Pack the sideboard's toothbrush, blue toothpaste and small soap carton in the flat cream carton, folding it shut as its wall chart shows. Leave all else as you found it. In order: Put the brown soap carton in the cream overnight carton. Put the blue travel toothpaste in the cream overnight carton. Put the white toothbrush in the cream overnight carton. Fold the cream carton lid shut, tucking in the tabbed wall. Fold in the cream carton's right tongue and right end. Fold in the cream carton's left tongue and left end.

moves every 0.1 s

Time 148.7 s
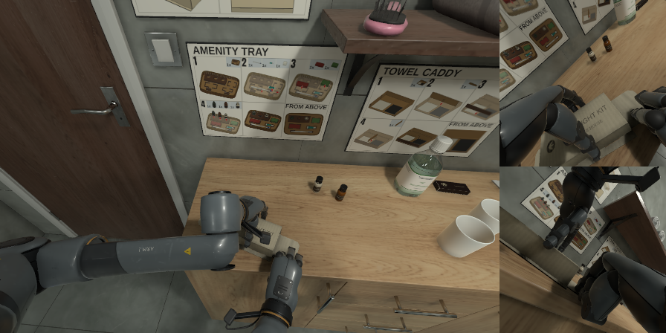C545 R522645308526570567527429565000t523544581i524549625m506544575r487540567e584622222 L503636326505600494460497409074t517498626i528407624m506407624r483407621e403596283

L500506500m500501500r500504500
Ri499488495 Lt500502500i499508500m500502500r500501500
Lt500489503i499516501m500507500r500502500
Ri499488495 Lt501475502i498521499m500510499r500504500
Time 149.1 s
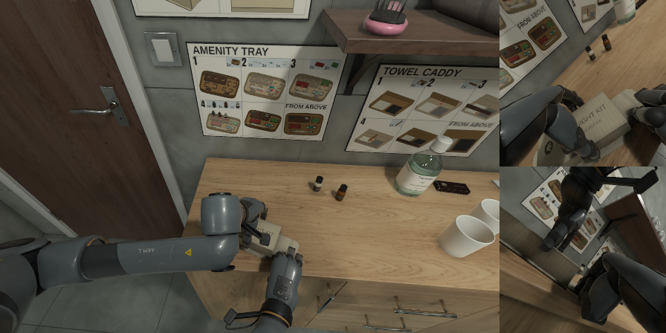C545 R522645308526570567527429565000t523544581i524549624m506544575r487540567e584622222 L503637326505600494460497409072t517498625i527410625m506410624r483409621e403596283

R501508501i499488495 Lt501474501r500504500
Lt501473500i498520499m500510499r500504500
Ri499487495 Lr500504500
Lr500504500
Ri499487494
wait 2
L501500501498501501500
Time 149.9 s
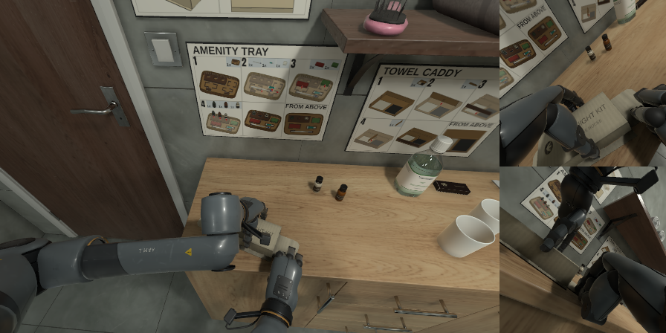C545 R522645308526570567527428565000t523544581i524548624m506544575r487540567e584622222 L503637326504600494460496409071t517497626i527411625m506410624r484410621e403596283

Ri499486494 L501500501495501502500
L501499501494500502500
L501499501494500502500
L501499501494500502500
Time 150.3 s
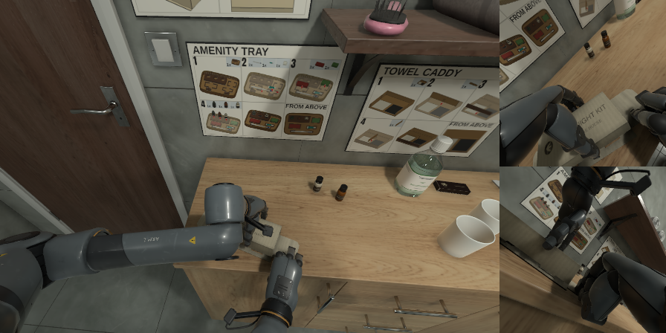C545 R522645308526570567527428565000t523544581i524547624m506544575r487540567e584622222 L503636326502599487460488409070t517497626i527411625m506410624r484410621e404596285

Ri499486494 L500499500494501502500
L500499500496501502500
hold
Ri499487494
Ri499488494
hold
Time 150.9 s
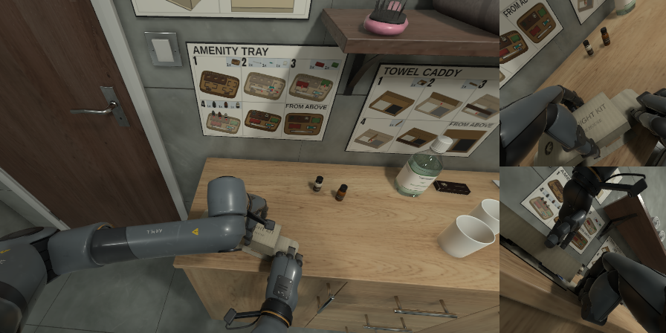C545 R522645308526570567527429565000t523543581i523547624m506544575r487540567e584622222 L503636326500599483460484410070t517497626i527411625m506410624r484410621e406595287

Ri499489495 L500501498501501499500
L500501497502501499500
L499502496503501499500
L500502496503501498500
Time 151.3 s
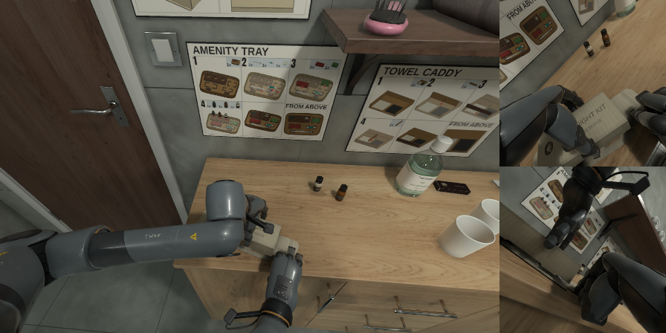C545 R522645308526570567527429565000t523543581i523547624m506544575r487540567e584622222 L503636326501599486460488409070t517497626i527411625m506410624r484410621e405595286

hold
L500501498
hold
hold
Ri499490495 L500501498
